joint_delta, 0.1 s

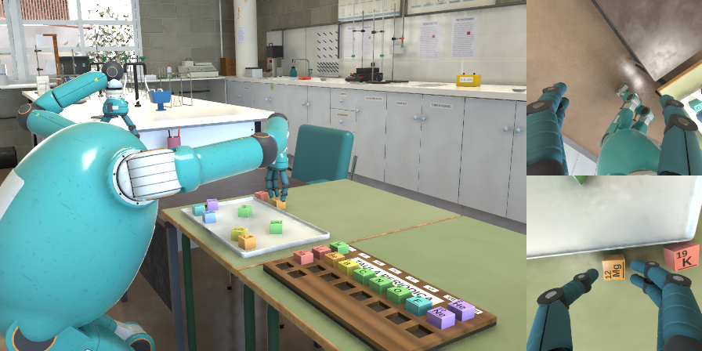R joints 124 19 -67 46 84 -97 -30, 619 59 806, 0 0 -100, 11 99 0, 45, tips 0 -31 146, 12 30 147, -12 30 147. L joints 128 146 -61 127 -56 115 -28, 221 462 979, -1 1 -100, 69 -72 -1, 126, tips 0 75 145, 12 -74 147, -12 -74 147. Torso joints 300. Base. Camera -265 -1289 1251, 51 83 -23, 85 -53 -2

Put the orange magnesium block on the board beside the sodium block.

R488497497500492511499493t500503500i500497500m500497500 L500500500500500500499500 B500500500
